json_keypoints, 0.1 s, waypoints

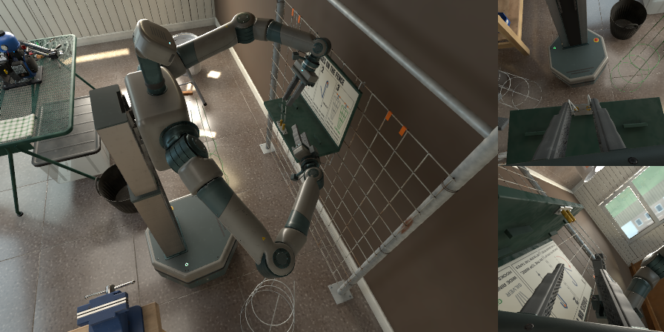R 565 -162 1079, 32 95 -6, -64 26 73, 55. L 593 0 1116, -45 1 -89, 4 100 0, 33. Base. Camera 17 -855 1959, 25 55 -80, 92 -40 1
{"right": {"points": [527.6, -275.5, 1086.3, 589.3, -171.6, 1051.8, 541.6, -152.2, 1106.3]}, "left": {"points": [646.3, -1.2, 1223.6, 593.6, 26.7, 1116.2, 591.7, -26.1, 1116.4]}, "base": [0.0, 0.0, 0.000]}

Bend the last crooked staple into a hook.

{"right": {"points": [526.8, -275.4, 1087.5, 588.4, -171.3, 1053.0, 540.3, -151.9, 1107.3]}, "left": {"points": [613.2, 2.7, 1239.0, 575.5, 24.7, 1125.1, 573.9, -19.1, 1125.6]}, "base": [0.3, 0.0, 0.000]}
